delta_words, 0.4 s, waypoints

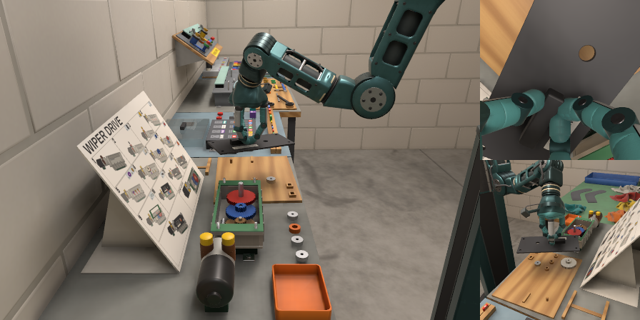R 17 334 925, 0 100 -1, 40 -1 -92, 7, tips 0 -23 151, 5 3 151, -5 3 150. Base. Camera 1329, -1 39 92, 100 2 0

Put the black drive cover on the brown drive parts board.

R right 5 down 40 away 79 cw 21 open 18t500527485i469482470m530482473 B500500500
